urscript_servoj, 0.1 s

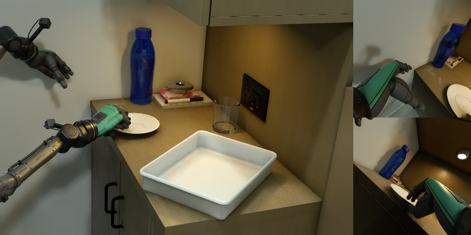R joints 25 -4 -43 84 -46 -16 53, 580 162 804, 67 39 -63, 54 32 78, 10, tips 15 30 124, 24 54 126, 6 56 126, -10 40 67, -21 39 59. L joints 3 9 14 144 -7 -91 76, 456 343 897, 61 -22 -76, -29 -96 4, 96, tips 15 12 123, 21 -106 124, 4 -106 125, -13 -107 122, -28 -104 102. Torso joints 194. Camera 203 -1184 1443, 34 85 -39, 93 -35 6
servoj([0.4443, -0.0631, -0.7452, 1.4710, -0.8100, -0.2839, 0.9260]) # right
rq_move(229) # right
set_thumb([0.015, 0.030, 0.124]) # right
set_index([0.024, 0.054, 0.126]) # right
set_middle([0.006, 0.056, 0.126]) # right
set_ring([-0.010, 0.040, 0.067]) # right
set_little([-0.021, 0.039, 0.059]) # right
servoj([0.0529, 0.1558, 0.2483, 2.5076, -0.1230, -1.5797, 1.3266]) # left
rq_move(0) # left
set_thumb([0.015, 0.012, 0.123]) # left
set_index([0.021, -0.106, 0.124]) # left
set_middle([0.004, -0.106, 0.125]) # left
set_ring([-0.013, -0.107, 0.122]) # left
set_little([-0.028, -0.104, 0.102]) # left
set_torso([0.194])

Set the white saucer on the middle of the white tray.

servoj([0.4436, -0.0649, -0.7435, 1.4689, -0.8131, -0.2816, 0.9271]) # right
rq_move(235) # right
set_index([0.024, 0.051, 0.126]) # right
set_middle([0.006, 0.053, 0.125]) # right
